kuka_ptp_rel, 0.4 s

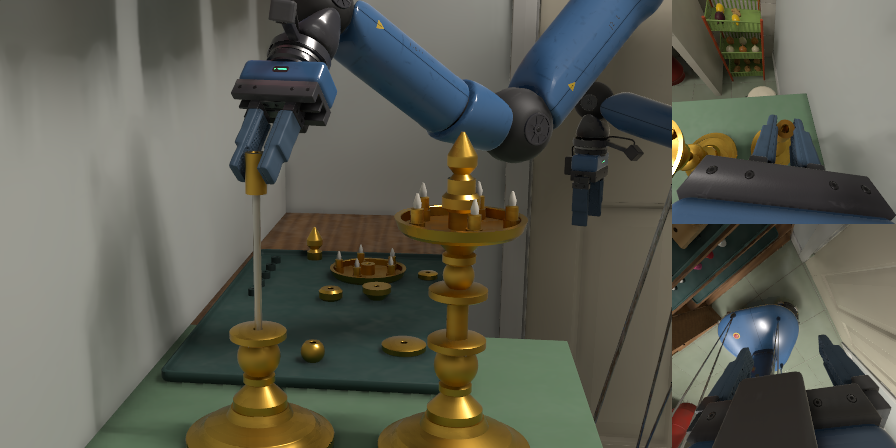R joints 0 -26 132 0 -106 0, 272 -215 843, 0 0 -100, 0 -100 0, 94. L joints 58 37 88 -26 -87 -149, 348 820 1079, -7 70 -71, 99 10 0, 21. Torso joints 693. Base. Camera -180 1589 1230, 48 -85 -22, -87 -49 0

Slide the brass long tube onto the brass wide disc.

R: PTP_REL {A1 -0.05, A2 -0.01, A3 0.01, A4 -0.01, A5 0.01, A6 0.04}
L: PTP_REL {A1 0.13, A2 -4.16, A3 -5.33, A4 -0.51, A5 8.55, A6 4.16}
L: GRIP(10.0)
